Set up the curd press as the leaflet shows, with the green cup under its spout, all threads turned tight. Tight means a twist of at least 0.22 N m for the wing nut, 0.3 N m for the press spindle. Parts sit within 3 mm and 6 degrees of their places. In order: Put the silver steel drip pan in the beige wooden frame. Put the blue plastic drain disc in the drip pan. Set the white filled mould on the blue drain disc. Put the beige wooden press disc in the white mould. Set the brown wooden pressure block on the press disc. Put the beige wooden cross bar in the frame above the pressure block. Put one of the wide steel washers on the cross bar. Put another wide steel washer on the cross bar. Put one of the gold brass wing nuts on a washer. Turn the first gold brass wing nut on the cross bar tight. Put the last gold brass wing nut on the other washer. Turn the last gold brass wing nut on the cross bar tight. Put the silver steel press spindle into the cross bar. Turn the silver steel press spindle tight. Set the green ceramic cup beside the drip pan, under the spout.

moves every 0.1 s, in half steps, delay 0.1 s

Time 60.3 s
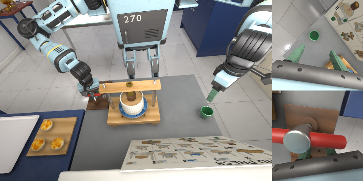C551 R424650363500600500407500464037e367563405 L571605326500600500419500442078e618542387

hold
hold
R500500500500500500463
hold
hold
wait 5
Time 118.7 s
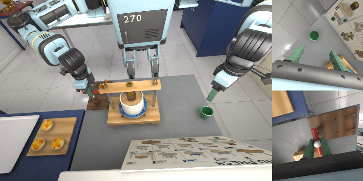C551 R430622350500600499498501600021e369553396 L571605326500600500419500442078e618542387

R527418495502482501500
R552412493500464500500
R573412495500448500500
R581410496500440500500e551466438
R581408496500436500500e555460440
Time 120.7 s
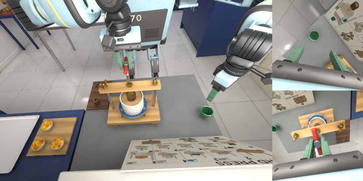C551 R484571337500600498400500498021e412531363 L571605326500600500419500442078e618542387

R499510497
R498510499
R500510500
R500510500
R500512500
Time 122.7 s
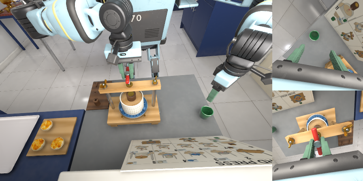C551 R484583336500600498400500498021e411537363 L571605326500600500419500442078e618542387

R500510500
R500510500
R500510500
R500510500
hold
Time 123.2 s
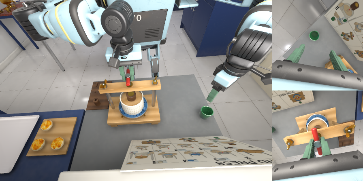C551 R484586336500600498400500498021e411538363 L571605326500600500419500442078e618542387

hold
R500500500500500500500
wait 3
R500500500500500500540
R500500500500500500540
R500500500500500500540
R500500500500500500540
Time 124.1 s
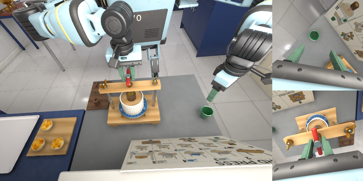C551 R484586336500600498400500498035e411538363 L571605326500600500419500442078e618542387

R500500500500500500531
hold
hold
hold
R510498511500498500500
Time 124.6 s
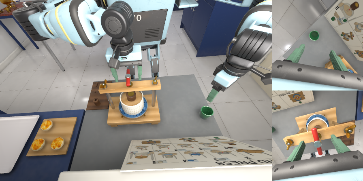C551 R484586336500600498400500498080e411538363 L571605326500600500419500442078e618542387

R536496537500494500500
R558494550502490501500
R565496535502488501500
R563500507500488500500
R557500478501488498500
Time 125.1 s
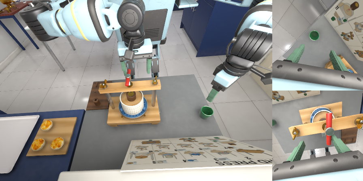C551 R494586344500600499400500491081e419538361 L571605326500600500419500442078e618542387

R536500457500488500500
R506500445500488500500
R476500447498488499500
R451502464498488499500
R438502491498488499500
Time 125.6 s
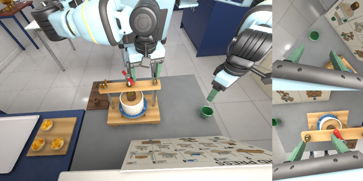C551 R501585335500600500402500481080e427538359 L572605326500600500419500442078e618542387

R437502521500488500500
R454502547500486500500
R481504564502488501500
R511502565502488501500
R541502550501488503500
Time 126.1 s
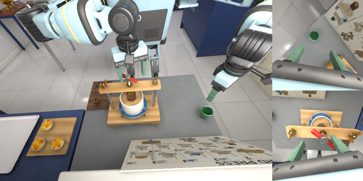C551 R488586341501600499405500469080e414539362 L571605325500600500419500442078e618542387

R557502525499488502500
R560500495501488498500
R547500467501488498500
R520500448500488500500
R491502443500488500500
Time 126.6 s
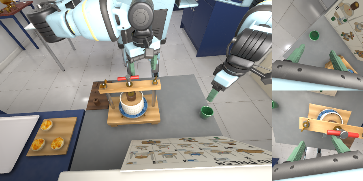C551 R499586345500600499409500459080e425539360 L571605326500600500419500442078e618542387

R462502453500488500500
R442502477500488500500
R435502507498488499500e436496514
R444502535500488500500
R464502558499488502500
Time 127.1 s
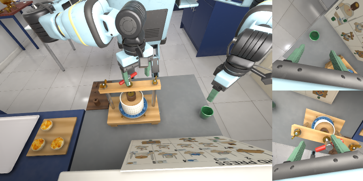C551 R491586336501600499415500448080e418539361 L572605326500600500419500442078e618542387

R495502566500488500500
R527502559502490501500
R549502536502490501500
R560502508502488501500
R554500479500488500500
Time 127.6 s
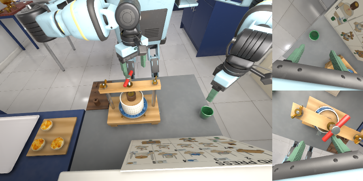C551 R492587350500600499421500439081e416539362 L571605326500600500419500442078e617542387

R532500455500488500500
R505500443500488500500
R473500445500488500500
R450502465498488499500
R435502492498488499500
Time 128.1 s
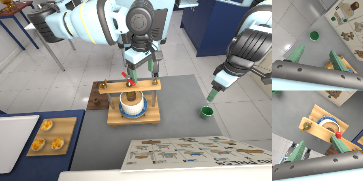C551 R497587340500600500428500430079e423539360 L572605326500600500419500442078e618542387

R437502521500488500500
R451502548500488500500
R479502563500488500500
R512500563501488503500
R538500547501488503500e529492489
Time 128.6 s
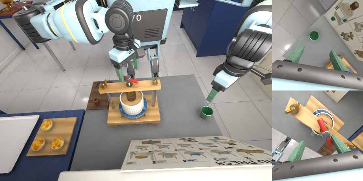C551 R485588346501600498437499423080e409540364 L571605325500600500419500442078e617542387

R556500522502488501500
R559500492501488498500
R546500464501488498500
R521500446501488498500
R488502441501488498500
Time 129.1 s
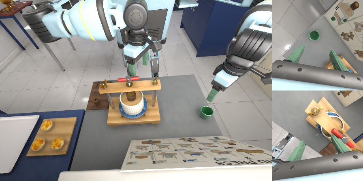C551 R495588350500600499445499417080e420539360 L571605326500600500419500442078e618542387

R460502453498488499500
R439502476498488499500
R434502504500488500500
R442502534499488502500
R463502536499490502500
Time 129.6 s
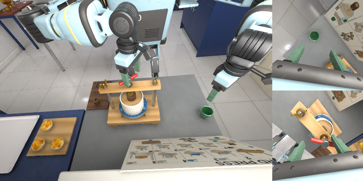C551 R486588340501600499456500410080e412540363 L572605325500600500419500442078e618542387

R492502494
R511504459
R514506456
R510504469
hold
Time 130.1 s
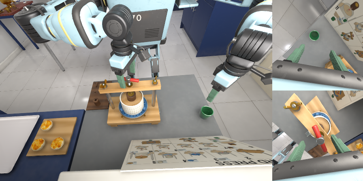C551 R484589338500600499460499408080e411541363 L571605325500600500419500442078e618542387

R501500498
R500500500500500500460
R500500500500500500460
R500500500500500500460
R500500500500500500460
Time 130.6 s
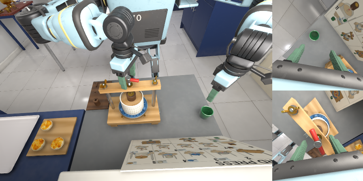C551 R484589336500600499460499409062e412541363 L571605326500600500419500442078e618542387

R500500500500500500460
R502500501500500500467
hold
hold
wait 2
R502500501501526498500
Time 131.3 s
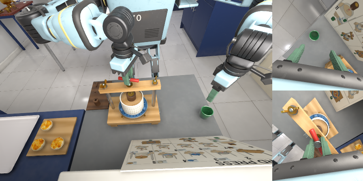C551 R484589336500600499459499409021e412541363 L571605325500600500419500442078e618542387

R502500501501554498500
R502500501500564500500
R502500501500564500500e500494500
R502500501498556499500
R502500501498548499500
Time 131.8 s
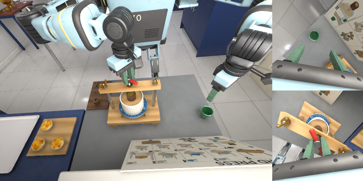C551 R484589336500600499425499434021e412541363 L571605326500600500419500442078e618542387

R502500501500540500500
R502500501500534500500
R502500501500530500500
R502500501500530500500
R502500501500530500500
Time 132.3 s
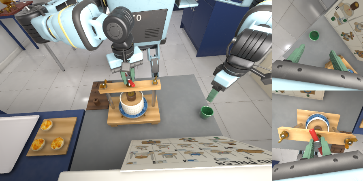C551 R484589336500600499406500466021e412540363 L571605326500600500419500442078e618542387

R502500501500530500500
R502500501500530500500
R502500501500528500500
R502500501500522500500
R502500501500516500500
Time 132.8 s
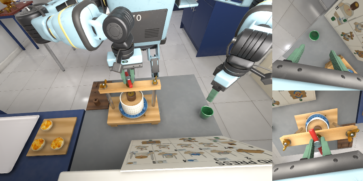C551 R484589336500600499400500492021e412541363 L571605326500600500419500442078e618542387

R502500501500514500500
R500500500500498500500
hold
hold
hold
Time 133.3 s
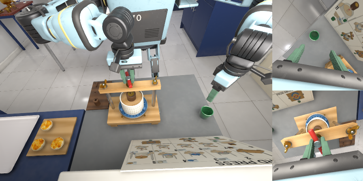C551 R484589336500600499400500498021e412541363 L571605326500600500419500442078e618542387

hold
R500500500500498500521
hold
hold
R500500500
hold
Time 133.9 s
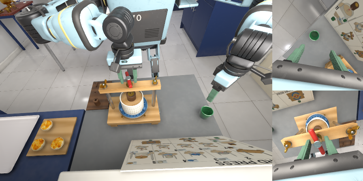C551 R484589336500600499400500497042e412541363 L571605326500600500419500442078e618542387

hold
R500476500 L502518501500502500500
R497454501 L505542503
R485450499 L511568505500504500500
R464460501500500500528 L513586506500506500500
R427476501 L513594506500508500500
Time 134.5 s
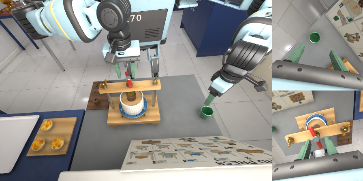C551 R483582336500600499400500497042e411537363 L573614326500600500418500443078e618546387

R396494500 L513590506500508500500
R378508500 L508570506
R373518502 L505546504498502499500
R375522503 L504522502
R384520503e424504564 L502508501500502500500
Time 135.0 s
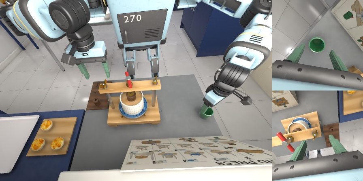C551 R452581337500600499400500497070e389538374 L576635328500600500415500448078e617555388

R409516501
R437510501
R469504501501500503500
R491502500
hold
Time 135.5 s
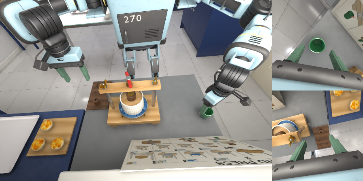C551 R433584337500600499400500497070e375540387 L576635328500600500414500448078e617556388

hold
L504516497
L506534496
L505550498
L503554499e486520496
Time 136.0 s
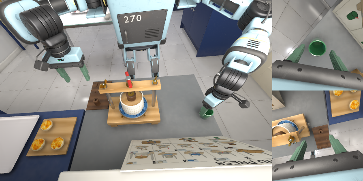C551 R434584337499600499400499497070e375540387 L577640327500600500414500448078e616558388

L500538500
L498514499
L500502500
hold
L500500500499500502460
L500500500499500502460
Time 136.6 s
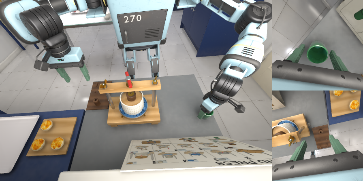C551 R434584337499600499400499497070e375539387 L577647327500600500414500448078e614561387

L500500500500500500460
L500500500500500500460
L500500500500500500490
L500500500500500500490
L500500500500500500490
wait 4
L496478503
